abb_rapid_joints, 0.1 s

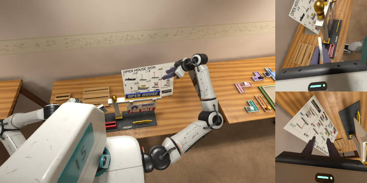R joints 96 70 -70 76 -73 92 -39, 532 -419 314, 34 40 -85, -76 65 0, 50. L joints 85 46 -57 138 -91 84 23, 354 55 283, 31 -47 -82, -91 -39 -12, 12. Torso joints 285. Base. Camera 34 -135 1008, 49 -9 -87, -15 -99 2
T_ROB_R: MoveAbsJ [95.7,70.1,-69.7,75.9,-73.3,91.6,-38.9], vmax, fine, tool0;
T_ROB_R: g_MoveTo 49.7;
T_ROB_L: MoveAbsJ [84.5,46.1,-57.2,138.0,-90.9,83.8,22.7], vmax, fine, tool0;
T_ROB_L: g_MoveTo 11.5;
Set_torso [284.9];
Set_base [0.0,0.0,0.0];

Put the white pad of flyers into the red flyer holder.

T_ROB_R: MoveAbsJ [95.7,70.1,-69.7,76.1,-73.3,91.6,-38.8], vmax, fine, tool0;
T_ROB_L: MoveAbsJ [79.2,45.8,-57.9,139.5,-89.1,79.6,10.6], vmax, fine, tool0;
T_ROB_L: g_MoveTo 7.6;
